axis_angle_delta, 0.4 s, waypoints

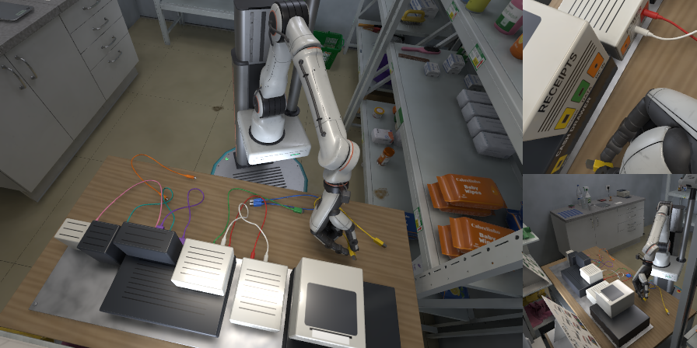R 694 75 85, 63 54 -56, -5 -70 -72, 0, tips 20 53 176, 23 80 178, 9 64 90, -15 61 80, -31 59 72. Base. Camera 866 -269 810, -54 18 -82, 23 97 5

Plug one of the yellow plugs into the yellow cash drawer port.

position: -0.8 -0.9 0.7; rotation: 0.95 -0.07 -0.31 17.2; thumb: 0.3 1.6 -0.5; index: 0.2 -1.6 -0.5; middle: 0.0 -0.1 0.0; ring: 0.1 0.0 0.0; little: 0.1 -0.1 0.0
